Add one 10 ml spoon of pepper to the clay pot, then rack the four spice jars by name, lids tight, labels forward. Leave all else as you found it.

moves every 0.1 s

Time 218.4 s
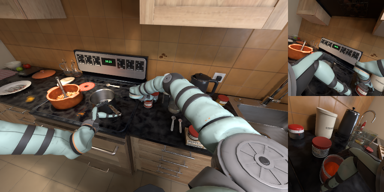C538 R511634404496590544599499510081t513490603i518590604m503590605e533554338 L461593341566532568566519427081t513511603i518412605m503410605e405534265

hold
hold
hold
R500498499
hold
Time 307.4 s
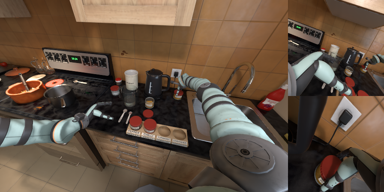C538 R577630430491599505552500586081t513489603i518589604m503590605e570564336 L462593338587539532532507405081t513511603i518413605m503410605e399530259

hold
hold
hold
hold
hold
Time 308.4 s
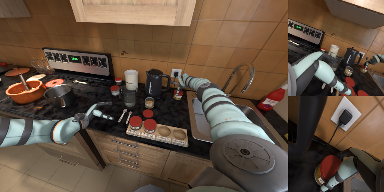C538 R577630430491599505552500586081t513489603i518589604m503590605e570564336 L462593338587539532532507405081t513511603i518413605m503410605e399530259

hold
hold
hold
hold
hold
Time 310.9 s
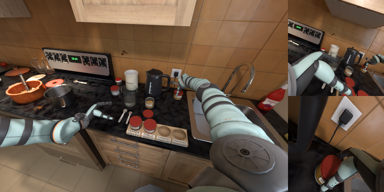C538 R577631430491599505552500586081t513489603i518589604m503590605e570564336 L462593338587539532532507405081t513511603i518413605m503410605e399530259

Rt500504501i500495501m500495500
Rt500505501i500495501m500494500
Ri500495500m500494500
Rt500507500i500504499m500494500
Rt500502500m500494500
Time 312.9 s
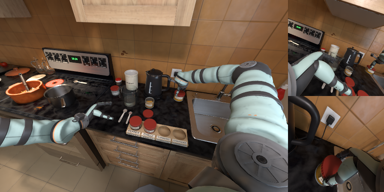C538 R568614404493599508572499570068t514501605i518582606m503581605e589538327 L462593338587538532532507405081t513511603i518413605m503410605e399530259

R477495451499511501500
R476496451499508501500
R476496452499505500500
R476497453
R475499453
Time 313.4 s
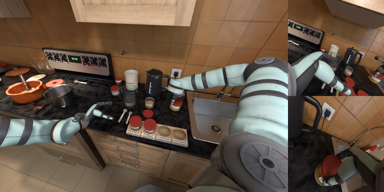C538 R556613378493599509579499562068t514501605i518582606m503581605e593533322 L462593338587539532532507405081t513511603i518413605m503410605e399530259

R474499453499498500500
R474499454499496500500
R474500454499495500500
R473501453499494500500t501543492m502480498
R473501454499493500500e482498512
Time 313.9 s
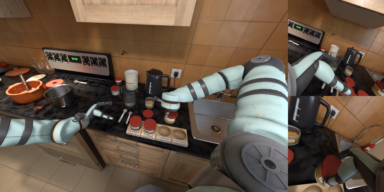C538 R542614353493599509573500568068t513501605i518582606m503581605e591533324 L462593338587539532532507405081t513511603i518413605m503410605e399530259

R476500458499493500500
R481499466499495500500
R487499477499497499500
R494499488
R498499496
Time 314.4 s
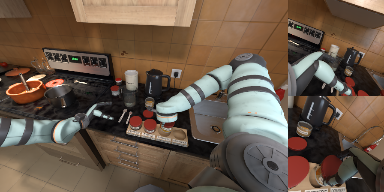C538 R535615341493599508568499573068t513501605i518582606m503581605e583533329 L462593338587538532532507405081t513511603i518413605m503410605e399530259

hold
hold
hold
hold
R499499499
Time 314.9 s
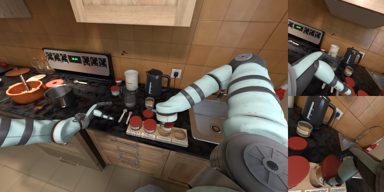C538 R535615341493599507568500573068t513501605i518582606m503581605e583533329 L462593338587539532532507405081t513511603i518413605m503410605e399530259

hold
hold
hold
hold
hold
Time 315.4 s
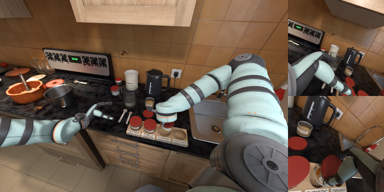C538 R535615341493599507568500573068t513501605i518582606m503581605e583533329 L462593338587539532532507405081t513511603i518413605m503410605e399530259

hold
hold
hold
hold
hold
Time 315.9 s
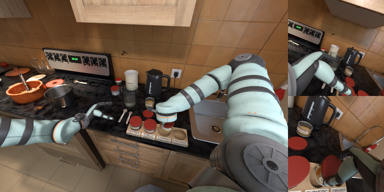C538 R535615341493599507568500573068t513501605i518582606m503581605e583533329 L462593338587539532532507405081t513511603i518413605m503410605e399530259

hold
hold
hold
Rt503543492i497474501
hold
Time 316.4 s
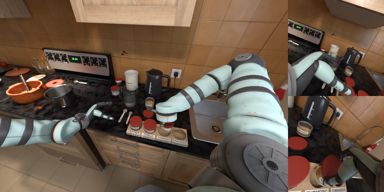C538 R535615341493599507568500573068t513501605i518582606m503581605e583533329 L462593338587539532532507405081t513511603i518413605m503410605e399530259

hold
hold
hold
hold
hold
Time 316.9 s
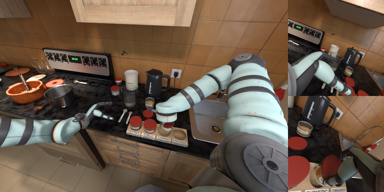C538 R535615341493599507568500573068t513501605i517582606m503581605e583533329 L462593338587539532532507405081t513511603i518413605m503410605e399530259

hold
hold
hold
hold
hold
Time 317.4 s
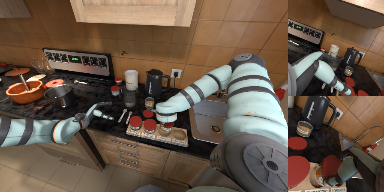C538 R535615341493599507568500573068t513501605i517582606m503581605e583533329 L462593338587539532532507405081t513511603i518413605m503410605e399530259

hold
hold
hold
hold
hold
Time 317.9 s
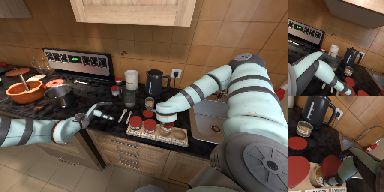C538 R535615341493599507568500573068t513501605i517582606m503581605e583533329 L462593338587539532532507405081t513511603i518413605m503410605e399530259

hold
hold
hold
hold
hold
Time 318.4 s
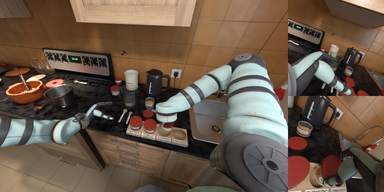C538 R535615341493599507568500573068t513501605i517582606m503581605e583533329 L462593338587539532532507405081t513511603i518413605m503410605e399530259

hold
hold
hold
hold
hold
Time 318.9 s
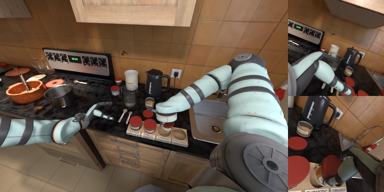C538 R535615341493599507568500573068t513501605i517582606m503581605e583533329 L462593338587539532532507405081t513511603i518413605m503410605e399530259

hold
hold
hold
hold
hold
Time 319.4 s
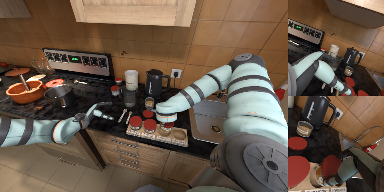C538 R535615341493599507568500573068t513501605i517582606m503581605e583533329 L462593338587539532532507405081t513511603i518413605m503410605e399530259

hold
hold
hold
hold
Rt501543492m502480498
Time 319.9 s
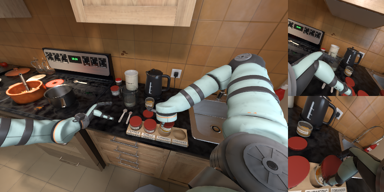C538 R535615341493599507568500573068t513501605i517582606m503581605e583533329 L462593338587539532532507405081t513511603i518413605m503410605e399530259

hold
hold
hold
hold
hold
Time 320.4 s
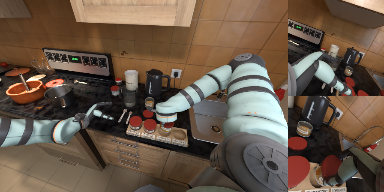C538 R535615341493599507568500573068t513501605i517582606m503581605e583533329 L462593338587539532532507405081t513511603i518413605m503410605e399530259

hold
hold
Re498498500
Re492489501
Re487483501
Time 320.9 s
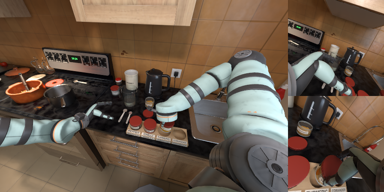C538 R535615341492599507568500573068t513501605i517582606m503581605e582531329 L462593338587539532532507405081t513511603i518413605m503410605e399530259

Re484479501
Re482479501
R500498499500500500500e483481500
Re490490500
hold
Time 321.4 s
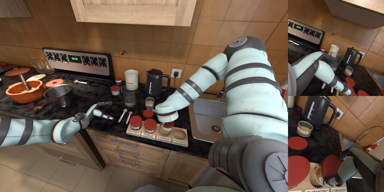C538 R535615341492599507568500573068t513501605i517582606m503581605e574521329 L462593338587538532532507405081t513511603i518413605m503410605e399530259

hold
hold
hold
hold
hold
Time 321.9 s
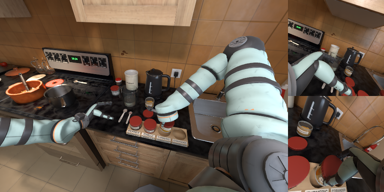C538 R535615341492599507568500573068t513501605i517582606m503581605e574521329 L462593338587539532532507405081t513511603i518413605m503410605e399530259

hold
hold
hold
R498504498500500499500
R496511498501500497500
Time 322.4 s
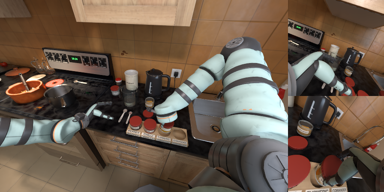C538 R534617341494600507568499573068t513501605i517582606m503581605e572522330 L462593338587539532532507405081t513511603i518413605m503410605e399530259

R496516499501500497500
R496517499501500498500
R498516499
R500514498
R500510498500500500500
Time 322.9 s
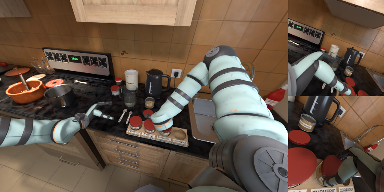C538 R533627341497600508568496573068t513501605i517582606m503581605e564528335 L462593338587539532532507405081t513511603i518413605m503410605e399530259

R500507498
R500504499
R500502499
hold
hold
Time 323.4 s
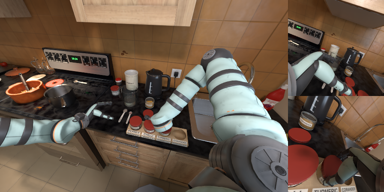C538 R533629341496600508568497573068t512501605i517582606m503581605e563531336 L462593338587539532532507405081t513511603i518413605m503410605e399530259

R500500499
hold
hold
hold
hold
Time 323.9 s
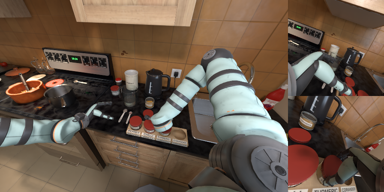C538 R533629341496600508568497573068t512501605i517582606m503581605e563531336 L462593338587538532532507405081t513511603i518413605m503410605e399530259

hold
hold
hold
Rt503543492
hold
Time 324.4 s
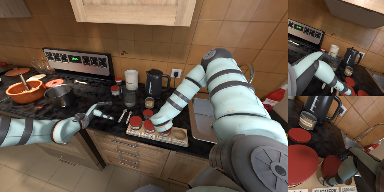C538 R533629341496600508568497573068t512501605i517582606m503581605e563531336 L462593338587539532532507405081t513511603i518413605m503410605e399530259

hold
hold
hold
hold
hold
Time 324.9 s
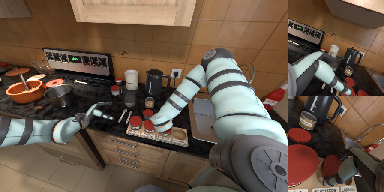C538 R533629341496600508568497573068t513501605i517582606m503581605e563531336 L462593338587539532532507405081t513511603i518413605m503410605e399530259

hold
hold
hold
hold
hold
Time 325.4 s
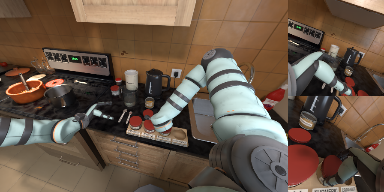C538 R533629341496600508568497573068t513501605i517582606m503581605e563531336 L462593338587539532532507405081t513511603i518413605m503410605e399530259

hold
hold
hold
hold
hold
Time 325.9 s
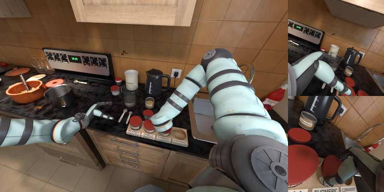C538 R533629341496600508568497573068t513501605i517582606m503581605e563531336 L462593338587539532532507405081t513511603i518413605m503410605e399530259

hold
hold
hold
hold
hold
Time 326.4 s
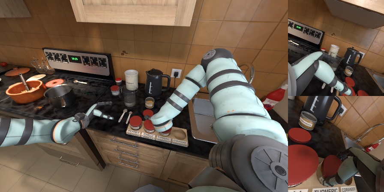C538 R533629341496600508568497573068t513501605i517582606m503581605e563531336 L462593338587539532532507405081t513511603i518413605m503410605e399530259

hold
hold
hold
hold
hold
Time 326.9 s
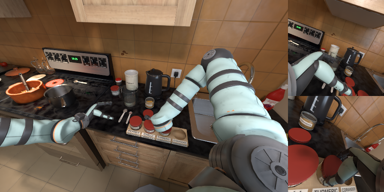C538 R533629341496600508568497573068t513501605i517582606m503581605e563531336 L462593338587539532532507405081t513511603i518413605m503410605e399530259

hold
hold
hold
hold
hold
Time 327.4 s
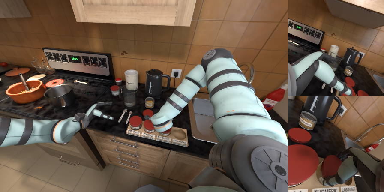C538 R533629341496600508568497573068t513501605i517582606m503581605e563531336 L462593338587539532532507405081t513511603i518413605m503410605e399530259

hold
hold
hold
Rt504543492
hold
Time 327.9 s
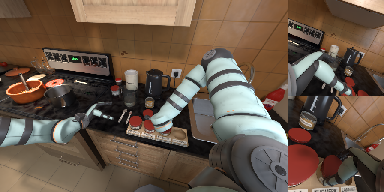C538 R533629341496600508568497573068t513501605i517582606m503581605e563531336 L462593338587539532532507405081t513511603i518413605m503410605e399530259

hold
hold
hold
hold
hold
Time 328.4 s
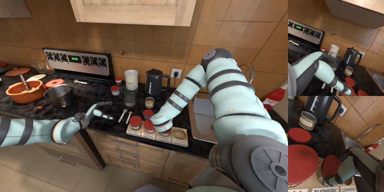C538 R533629341496600508568497573068t513501605i517582606m503581605e563531336 L462593338587538532532507405081t513511603i518413605m503410605e399530259

hold
hold
hold
hold
hold
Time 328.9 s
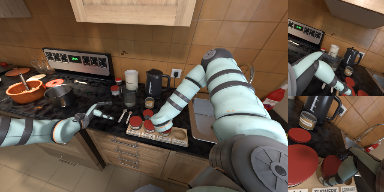C538 R533629341496600508568497573068t513501605i517582606m503581605e563531336 L462593338587539532532507405081t513511603i518413605m503410605e399530259

hold
hold
hold
hold
hold
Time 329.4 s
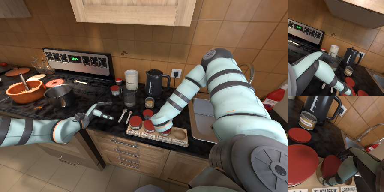C538 R533629341496600508568497573068t513501605i517582606m503581605e563531336 L462593338587539532532507405081t513511603i518413605m503410605e399530259

hold
hold
hold
hold
Rt502542492
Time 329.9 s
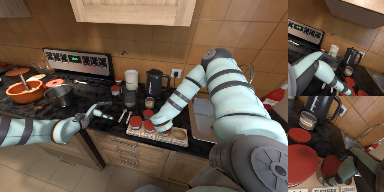C538 R533629341496600508568497573068t513501605i517582606m503581605e563531336 L462593338587539532532507405081t513511603i518413605m503410605e399530259

hold
hold
hold
hold
hold
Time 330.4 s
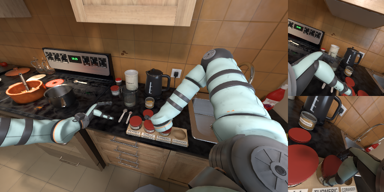C538 R533629341496600508568497573068t513501605i517582606m503581605e563531336 L462593338587539532532507405081t513511603i518413605m503410605e399530259

Rt501538495i498476501m501482498
Rt500518500i499489502m501492500
Rt500499500i500501500m500501500
hold
Rt500499500i500501500m500501500
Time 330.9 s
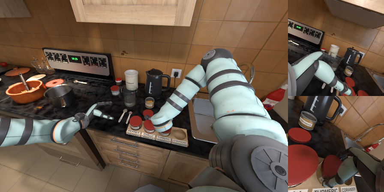C538 R533629341496600508568497573073t513498604i517585606m503583605e563531336 L462593338587539532532507405081t513511603i518413605m503410605e399530259

R499499498t500499500m500502500
R499499498t500497500m500504500
Rt500490498i500502499m501506500
Rt500492499i500503499
Ri500504499
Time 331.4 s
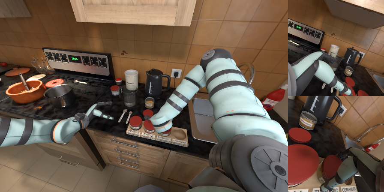C538 R533629341497600508568496573081t513489603i517586605m503589605e562531336 L462593338587539532532507405081t513511603i518413605m503410605e399530259

Rt500499500i500505498
Ri500503499
Ri500501500
Rt500501500
hold
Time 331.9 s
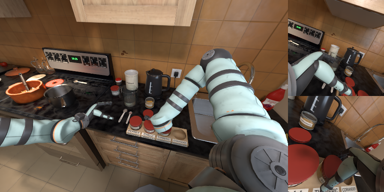C538 R533629341497600508568496573081t513489603i518590604m504589605e562531336 L462593338587539532532507405081t513511603i518413605m503410605e399530259

R500494499 L500498498501499500500
R500487499 L500498499501498500500
R501478500500500501500 L500498499502496499500
R503470503499499503500 L500498498502493499500
R509468513498498510500 L501499498502492500500
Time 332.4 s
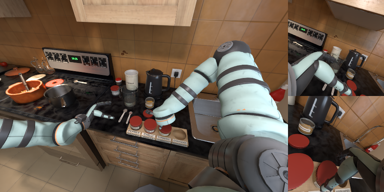C538 R534619343492599507567500574081t513490603i518590604m504589605e570525332 L462593338584537540540509409081t513511603i518413605m503410605e400530260

R517471526496496518500e586502456 L501499499503492501500
R520476538496497523500e584519450 L501498499503492501500
R520481547498500524500e557519458 L501498499502492500500
R508488550502506519500e516508487 L500499500502493500500
R490496550507515510500 L498500500503493500500
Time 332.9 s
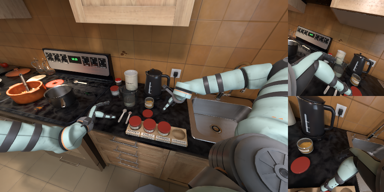C538 R539609367456590506565527571081t513490603i518590604m504589605e600529314 L461593340577536553552514416081t513511603i518413605m503410605e401530262

R474504547509522501500 L496499500503492500500
R465509543510525495500 L497499499502492500500
R463512540510527491500 L499498499502492500500
R463513537509527488500 L501498498503492500500
R467511529508523489500 L502498498503494501500
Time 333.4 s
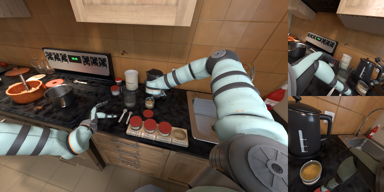C538 R523615391479591536593507537081t513490603i518590604m504589605e568532335 L461593340567533566564518425081t513511603i518413605m503410605e404533264

R473508520506518492500 L501498498502496501500
R483504511503511496500 L501498498501497500500
R493501502502504498500
hold
hold
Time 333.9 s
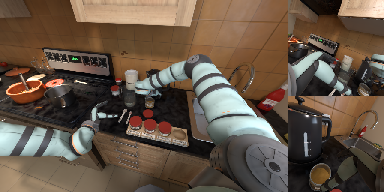C538 R518617396490590543597500524081t513490603i518590604m504589605e551537339 L461592340565533569567519428081t513511603i518413605m503410605e404534265

hold
hold
hold
L498499499
L498499499
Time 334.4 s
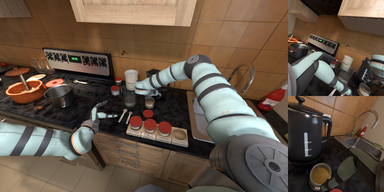C538 R518617396490590543597500524081t513490603i518590604m504589605e551537339 L461593340565533569567519428081t513511603i518413605m503410605e404534265

hold
hold
hold
hold
hold
